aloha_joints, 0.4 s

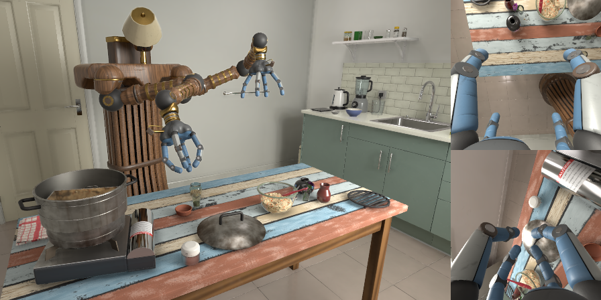R joints -46 102 93 109 112 60 -27, 819 -344 281, 60 -16 -78, -51 68 -53, 41, tips 0 -32 178, 29 0 177, 0 29 177, -29 0 177. L joints 65 109 -65 101 -69 100 -23, 639 348 483, 15 -6 -99, 39 -91 12, 195, tips 0 110 179, 110 0 179, 0 -110 179, -110 0 179. Torso joints 236. Camera 1621 -1005 641, -65 71 -28, 73 68 1
[1.138, 1.899, -1.139, 1.767, -1.206, 1.752, -0.400, 1.00, 0.000, 0.110, 0.179, 0.110, 0.000, 0.179, 0.000, -0.110, 0.179, -0.110, 0.000, 0.179, -0.797, 1.774, 1.618, 1.900, 1.962, 1.043, -0.463, 0.21, 0.000, -0.032, 0.178, 0.029, 0.000, 0.177, 0.000, 0.029, 0.177, -0.029, 0.000, 0.177, 0.236]

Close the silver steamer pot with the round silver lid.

[1.138, 1.899, -1.138, 1.768, -1.207, 1.751, -0.399, 1.00, 0.000, 0.110, 0.179, 0.110, 0.000, 0.179, 0.000, -0.110, 0.179, -0.110, 0.000, 0.179, -0.940, 1.665, 1.724, 1.875, 2.117, 0.772, -0.196, 0.22, 0.000, -0.032, 0.179, 0.031, 0.000, 0.179, 0.000, 0.032, 0.178, -0.032, 0.001, 0.179, 0.236]
